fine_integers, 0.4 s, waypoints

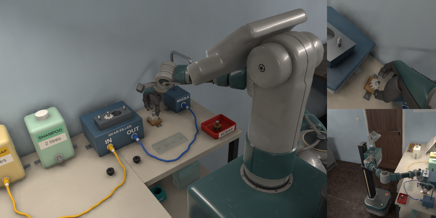R 724 -167 860, 0 -1 -100, 100 1 0, 41, tips 15 18 125, 24 74 125, 6 74 126, -10 40 66, -22 39 59. Base. Camera -149 300 1491, 73 -43 -54, -55 -83 -7
72370,-16654,85962,22117,22250,-127,4087,1487,1827,12467,2381,7402,12536,604,7425,12568,-1012,3984,6571,-2157,3916,5928,0,0,0

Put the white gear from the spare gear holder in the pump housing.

72343,-16605,84748,22276,22110,-72,879,1491,3541,12474,2384,5861,12541,604,5798,12580,-1015,3987,6588,-2126,3922,5892,15,-26,-6
